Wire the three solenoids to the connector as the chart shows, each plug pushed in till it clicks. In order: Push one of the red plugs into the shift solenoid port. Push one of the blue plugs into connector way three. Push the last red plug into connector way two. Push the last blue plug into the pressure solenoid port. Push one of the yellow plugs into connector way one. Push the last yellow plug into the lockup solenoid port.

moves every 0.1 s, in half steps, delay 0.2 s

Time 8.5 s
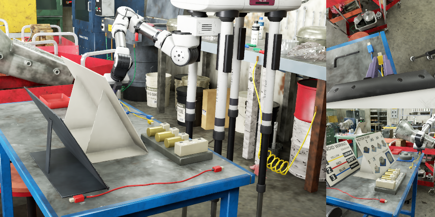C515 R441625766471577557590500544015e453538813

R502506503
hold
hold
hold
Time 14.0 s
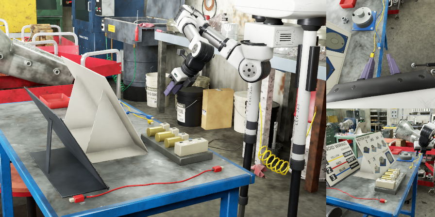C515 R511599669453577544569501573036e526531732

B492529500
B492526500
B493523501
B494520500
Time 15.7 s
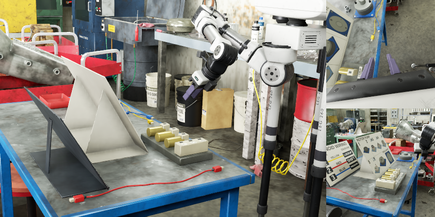C515 R526596650453577544569501573036e543529711

R500450500e503454500
R500458500e500458500
R500466500e496462498
R500480500e495472497
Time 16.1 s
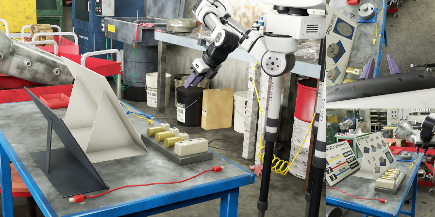C515 R527586649453577544569501573036e544519711

hold
hold
hold
hold
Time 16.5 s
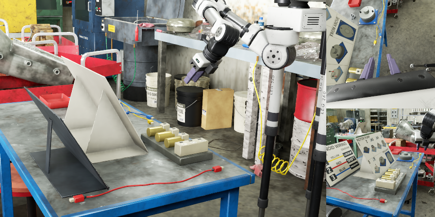C515 R527582649453577544569501573036e543513711

R500500497
R502504473503496490500
R505510445504490479500
R507518415506482465500
R510528396509474453500
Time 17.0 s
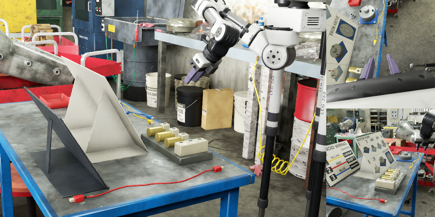C515 R527582647455578544568498573036e542514708

R511534382508468445500e442558400
R512538376504464441500e448572398
R514542375500464442500e463564397
R515542376497464444500e478546395
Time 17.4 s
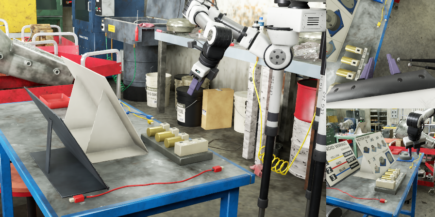C515 R529588626474587542550474583036e531522690

R515542376495464445500e489542392
R514544375491464446500e497542393
R514546375486464447500e507538393
R515544376485466448500e513552390
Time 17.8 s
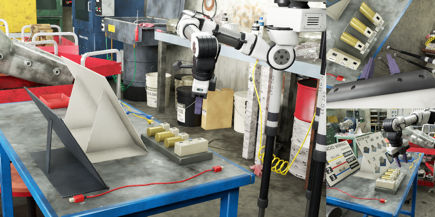C515 R532596599502592539511461591036e525533666

R515546376482466448500e520572390
R513550380479466448500e531586387
R513550393477470452500
R512546412478476459500
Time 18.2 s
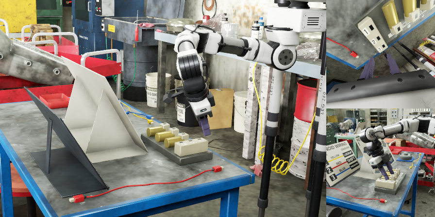C515 R535606573529589534474473593036e528545642

R509534447483484472500
R504522476492492486500
R499510493496496495500
R500502497497498500500
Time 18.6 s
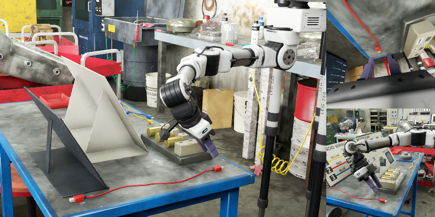C515 R538615554550581530452497588036e538560622

hold
hold
hold
hold
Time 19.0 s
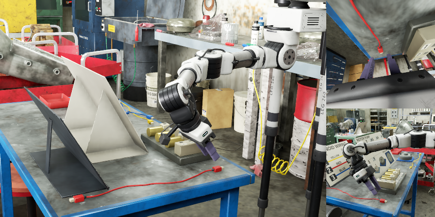C515 R539616553551581529450500587036e539561621

R507520505500500500489
R514538512
R517546512
R516540510
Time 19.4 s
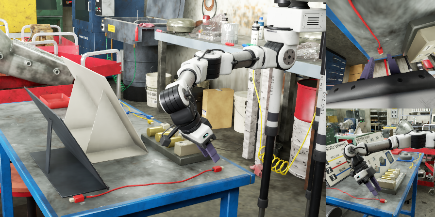C515 R540619554551581529450500587033e538562622

R513530507
R509520505
R504512502
hold
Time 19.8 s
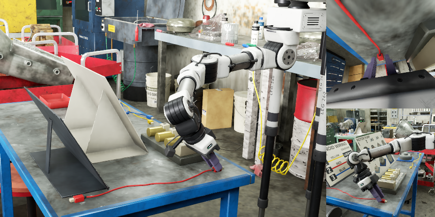C515 R543627556551581529450500587025e536566625

hold
R500500500500500500483
hold
hold
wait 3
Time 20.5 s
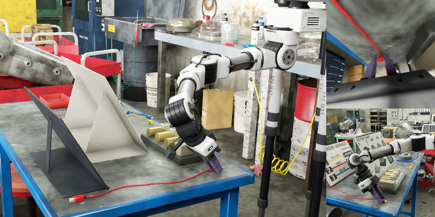C515 R543628556551581529450500587025e536567625

hold
hold
R500488500
R498474501
R498454504
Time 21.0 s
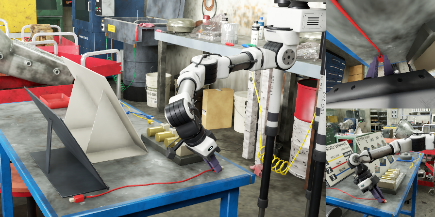C515 R543628556551581529450500587015e536567625

R498446507
R498462504
hold
hold
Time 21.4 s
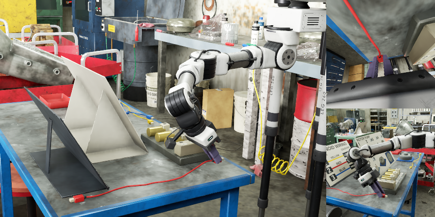C515 R543619557551581529450500587015e535562627

R500500500
hold
R502488506490494497500
R503474513481484495500
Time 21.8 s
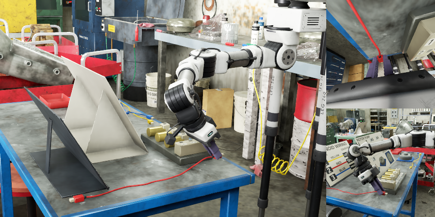C515 R543618557551581530450500587015e534562627

R508458527464472493500
R514444537447460491500
R511436547435454492500
R508434552431452496500
